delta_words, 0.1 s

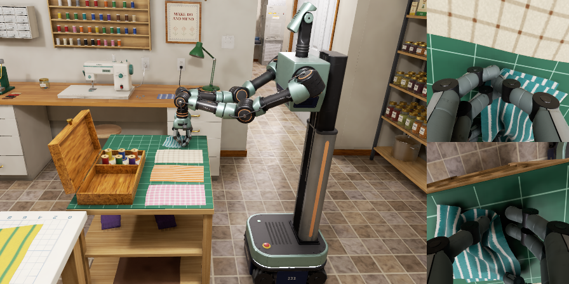R -145 706 1709, 0 100 -2, 99 0 -10, 17, tips 0 -18 145, 12 17 146, -12 17 146. L -138 703 1597, -1 100 1, -98 0 -20, 0, tips 0 1 142, 12 -6 145, -12 5 144. Base. Camera 1582, 1 40 92, 100 -3 0

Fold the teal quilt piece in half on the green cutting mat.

R right 1 down 5 tipaway 0 close 1t500501501i500500501m500499500 L right 0t500486492i500511495m500511494 B500500500
